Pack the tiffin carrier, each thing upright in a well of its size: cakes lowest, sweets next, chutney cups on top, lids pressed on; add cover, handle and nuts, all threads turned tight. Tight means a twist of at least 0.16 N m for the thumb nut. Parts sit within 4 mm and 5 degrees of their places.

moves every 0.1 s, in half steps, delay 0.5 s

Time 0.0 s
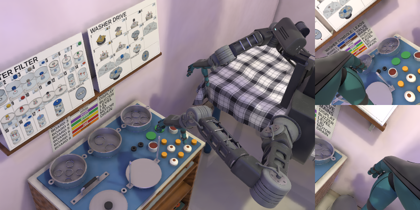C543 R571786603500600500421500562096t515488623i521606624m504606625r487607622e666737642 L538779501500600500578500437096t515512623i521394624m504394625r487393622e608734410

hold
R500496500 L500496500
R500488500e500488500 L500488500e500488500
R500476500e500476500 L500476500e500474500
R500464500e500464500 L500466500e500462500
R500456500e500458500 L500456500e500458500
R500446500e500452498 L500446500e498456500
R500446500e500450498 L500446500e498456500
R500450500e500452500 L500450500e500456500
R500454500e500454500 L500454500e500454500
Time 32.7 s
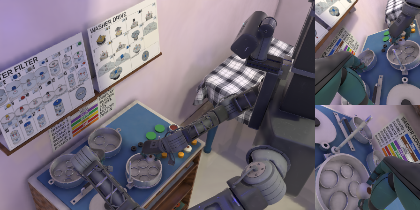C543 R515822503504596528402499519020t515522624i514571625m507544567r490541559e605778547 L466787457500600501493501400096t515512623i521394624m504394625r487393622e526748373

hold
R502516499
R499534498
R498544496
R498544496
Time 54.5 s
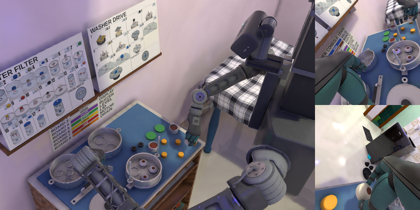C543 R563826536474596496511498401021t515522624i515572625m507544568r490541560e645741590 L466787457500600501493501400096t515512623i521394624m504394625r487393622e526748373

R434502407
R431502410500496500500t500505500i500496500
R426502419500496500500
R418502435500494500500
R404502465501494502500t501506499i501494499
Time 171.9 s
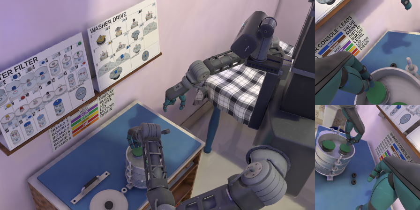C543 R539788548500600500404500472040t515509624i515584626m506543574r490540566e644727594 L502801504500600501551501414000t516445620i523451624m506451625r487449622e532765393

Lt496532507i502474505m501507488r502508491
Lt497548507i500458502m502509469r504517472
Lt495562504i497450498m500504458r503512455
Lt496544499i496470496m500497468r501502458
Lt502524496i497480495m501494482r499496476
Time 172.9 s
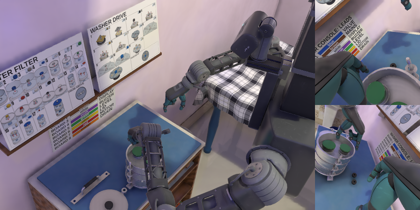C543 R540788548500600500404500472040t515509624i515584626m506543574r490540566e644727594 L502801504500600501551501414058t511504623i521404627m504458580r491463572e532764393

Lt501500501
Li499500500
Lt501499501
hold
hold
hold
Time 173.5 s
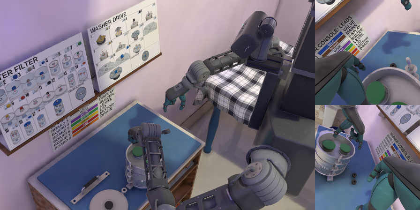C543 R540788548500600500404500472040t515509624i515584626m506543574r490540566e644727594 L502801504500600501551501414073t514513622i516395623m506456575r490460566e532764393

L491484484500496500500t500492501i499515502
L481470465500492500500t500489501i499519497
L465472439501488502500t500487501i500516495
L455488419503484501500t500489497i501514483
L450498408503482501500t500489491i501509486
L448502405500482500500t501487483i500503492
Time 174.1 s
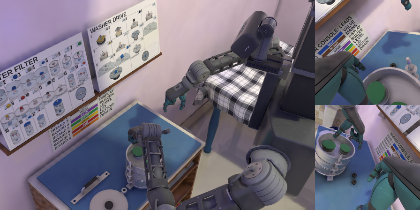C543 R540788548500600500404500472040t515509624i515584626m506543574r490540566e644727594 L502801504500600501551501414072t515512623i515395623m506456575r490460566e532764393

L449504407501482502500t501490485i500501497
L447506407503482501500t500496499i501503498m500500499e513478429
L449512407503482501500t500493503i502510496m500500497r500500497
L450518408501482502500t500500499i500501500m500501500r499500500
L456538419501484502500t500495495i500503500m500500499r500500499
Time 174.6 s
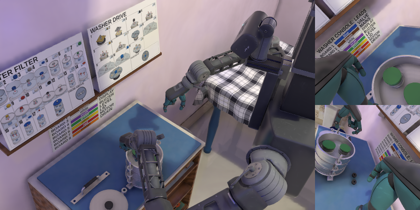C543 R540788548500600500404500472040t515509624i515584626m506543574r490540566e644727594 L493796488499600502561503421040t515493622i516422610m506456575r490460566e533762380

L462560431501486502500t500502495i499495502m500500501r500500501
L474582455500490500500m500500501
L486598473500494500500r500500501
L496606491
L499602498
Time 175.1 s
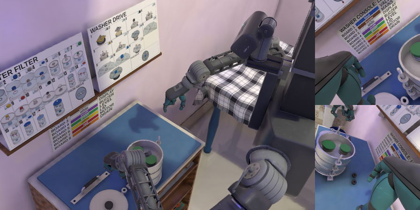C543 R539788548500600500404500472040t515509624i515584626m506543574r490540566e644727594 L480799464497600503573504431024t516481612i517428606m506456573r490460565e537757363

L501586502
L501564502
L500534500
hold
hold
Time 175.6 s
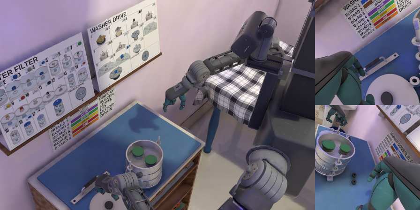C543 R540788548500600500404500472040t515509624i515584626m506543574r490540566e644727594 L474820453497600504578505437028t516483607i516423608m506457574r490460566e542761359

hold
hold
L501524502
L501546502
L503558503e503512518
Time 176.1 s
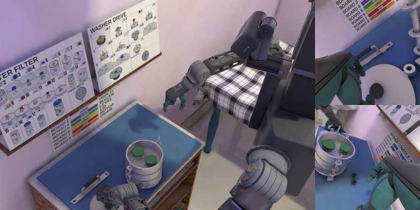C543 R540788548500600500404500472040t515509624i515584626m506543574r490540566e644727594 L474834453497600504578505437028t516483607i516423608m506457574r490460566e544766363

L503548501
L497528499
L500512500
Lt499500500
hold
Lt501494500i501505500
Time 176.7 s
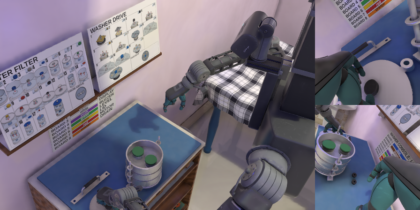C543 R540788548500600500404500472040t515509624i515584626m506543574r490540566e644727594 L474841454497600504578505437028t516483607i516423608m506457574r490460566e545768366

hold
Li500505500
Lt501497500i501505500
Li500501500
hold
Lt500501500i500503499
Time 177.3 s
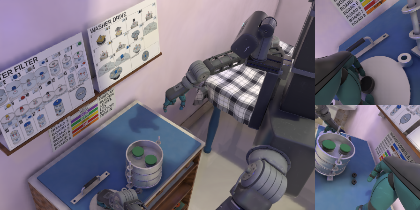C543 R540788548500600500404500472040t515509624i515584626m506543574r490540566e644727594 L474845454497600504578505437027t516483607i516424608m506457574r490460566e545769367

Lt500497499i501508497m500500498r500500498
Lt500493498i502512496m500500497r500500497
Lt501490497i502511495m500500497
L501496497t501490498i502510497m500500497r500500497
L496472495t501492498i502509497m500500497r500500497
L491442489t500496499i500505499m500500497
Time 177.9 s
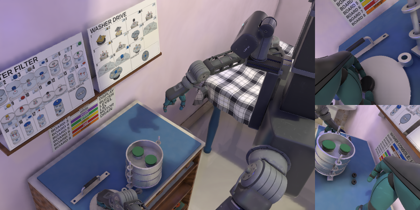C543 R540788548500600500404500472040t515509624i515584626m506543574r490540566e644727594 L474845454497600504578505437020t517478606i517429608m506457574r490460566e545769367

L482410484t500495498i500506498m500500497r500500497
L482394479m500500497
L482386479t500494498i501508497m500500497r500499497
L482386479t500493498i502510496m500500497
L482386477t500492498i502511496r500499498
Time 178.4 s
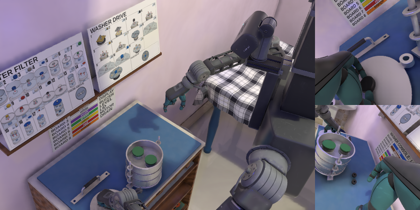C543 R540788548500600500404500472040t515509624i515584626m506543574r490540566e644727594 L474842453497600504578505437018t517477606i518432608m506457569r490460561e545768366

L486388482t500491497i502512495m500499498r500499499
L506402508t501489496i502513495r500499499
L530422539i502512495r500499499e483484505
L552450569r500499499e482502525
L564472583502500499500
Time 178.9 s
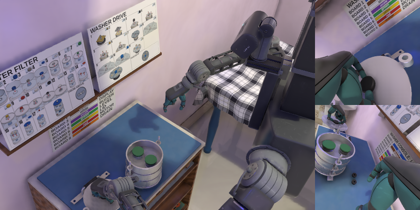C543 R540788548500600500404500472040t515509624i515584626m506543574r490540566e644727594 L469814448496600504578505437018t517476607i517431608m506456565r490459557e542758357

L570482592
L572484591501500497500
L570482592
L571484589502500499500
L571484589502500499500
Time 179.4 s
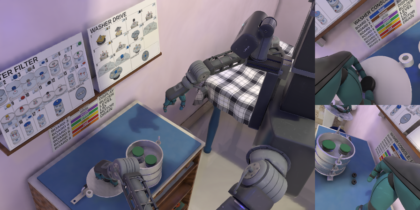C543 R540788548500600500404500472040t515509624i515584626m506543574r490540566e644727594 L475794455496600504578505437018t517476607i517432608m506455563r490457556e538752356

L571486589e487522577
L566492587502500499500e490518578
L560504579
L542524552
L523540527
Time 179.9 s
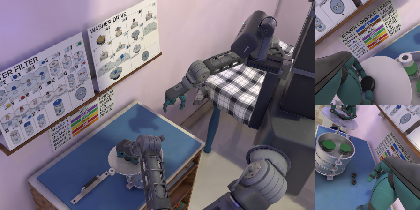C543 R540788548500600500404500472040t515509624i515584626m506543574r490540566e644727594 L494790478498600505578505438018t517476607i517432608m506455563r490457556e535760371

L507532506
hold
L500500500
hold
L500502500
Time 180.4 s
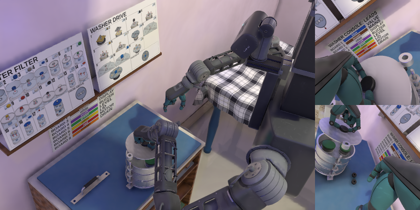C543 R540788548500600500404500472040t515509624i515584626m506543574r490540566e644727594 L509792497498600506578505438018t517476607i517432608m506455563r490457556e534766389

L498508501501502497500
L496514500
L497518499503500497500
L499518498503500497500
hold
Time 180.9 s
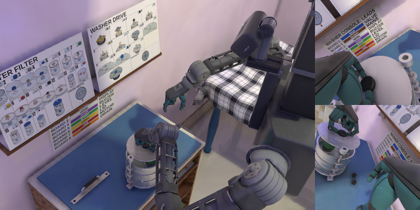C543 R540788548500600500404500472040t515509624i515584626m506543574r490540566e644727594 L509795497498600506578505438018t517476607i517432608m506455563r490457556e535768389

hold
hold
hold
L501500502
L501502502
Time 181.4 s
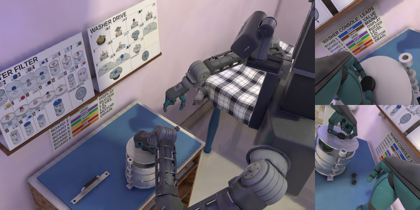C543 R540788548500600500404500472040t515509624i515584626m506543574r490540566e644727594 L509799497501600508578504437018t517476607i517432608m506455563r490457556e537769388

L501508502496500502500
L500512500495500504500
L500510500
hold
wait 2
L500514500496500502500
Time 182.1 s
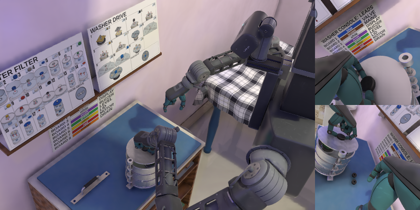C543 R540788548500600500404500472040t515509624i515584626m506543574r490540566e644727594 L509800497500600506578504437018t517476607i517432608m506455563r490457556e537769389

L500530500
L503536501496500502500
L501530502t499489496
L500518500
hold
hold
